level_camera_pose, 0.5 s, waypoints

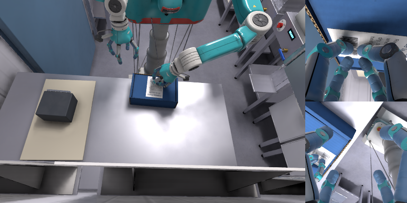R -74 566 502, 5 99 -16, 23 15 96, 79, tips 0 -46 123, 47 0 123, 0 47 123, -47 0 123. L 73 664 442, -49 86 11, 56 41 -72, 12, tips 0 11 121, 14 0 123, 0 -14 123, -14 0 123. Base. Camera 1649, 7 89 45, 100 -8 0
R481642375505599484523515596079t500500500i500500500m500500500r500500500 L518666361451586511556541428012t500500500i500500500m500500500r500500500 B500500500

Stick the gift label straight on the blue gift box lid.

L529657358451586511556541428016t500504502i501500500r499500500
